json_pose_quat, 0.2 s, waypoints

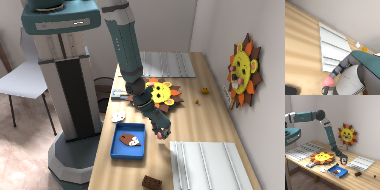R 529 333 40, 0 0 -100, 83 56 0, 10, tips 15 30 124, 15 65 125, 7 44 64. Base. Camera 1037 86 695, -74 25 -62, 32 95 0
{"arm": {"position": [0.529, 0.333, 0.040], "rotation": [0.001, -0.472, -0.882, 0.001], "gripper": 0.010, "thumb": [0.015, 0.030, 0.124], "index": [0.015, 0.065, 0.125], "middle": [0.007, 0.044, 0.064]}, "base": [0.000, 0.000, 0.000]}

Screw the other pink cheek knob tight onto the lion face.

{"arm": {"position": [0.525, 0.335, 0.064], "gripper": 0.000, "thumb": [0.016, 0.039, 0.121], "index": [0.017, 0.056, 0.122], "middle": [0.007, 0.045, 0.063]}}
